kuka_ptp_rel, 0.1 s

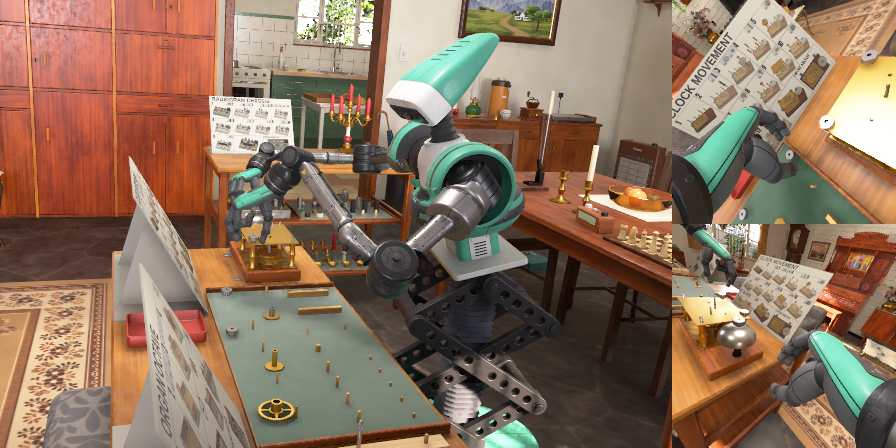R joints 62 68 -44 83 129 -61 -42, 580 -294 97, -5 52 -85, 72 61 32, 37, tips 15 21 124, 24 73 126, 6 73 125, -10 41 66, -21 40 59. L joints 66 35 -37 113 45 -93 31, 574 122 137, 0 0 -100, -96 28 0, 41, tips 15 -18 125, 24 -75 125, 6 -75 126, -9 -41 64, -21 -40 58. Torso joints 134. Base. Camera 603 1579 595, -15 -95 -27, -99 13 8

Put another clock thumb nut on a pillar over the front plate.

R: GRIP(36.5)
L: PTP_REL {A1 -1.40, A2 2.26, A3 1.97, A4 -0.93, A5 3.87, A6 2.45, A7 -5.93}
L: SET_ring({ring_x 0.0, ring_y 0.0, ring_z 1.0})
